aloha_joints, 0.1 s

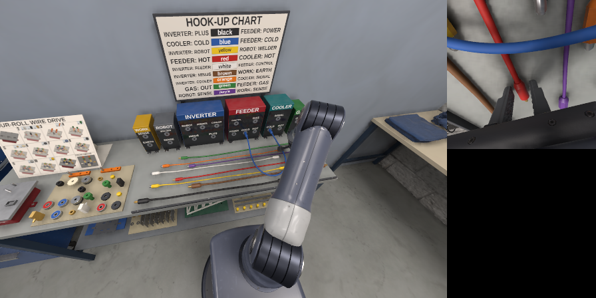R joints 33 58 74 -33 38 80, 503 -375 17, 2 -41 -91, 100 5 0, 28. Torso joints 574. Base. Head -8 48. Camera 20 141 718, 66 -9 -74, -14 -99 0
[0.574, 1.008, 1.300, -0.583, 0.656, 1.388, 0.25, 0.574, 0.000, 0.000, 0.000, -0.140, 0.837]

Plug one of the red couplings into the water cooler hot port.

[0.573, 1.007, 1.301, -0.583, 0.657, 1.389, 0.00, 0.574, 0.000, 0.000, 0.000, -0.140, 0.837]
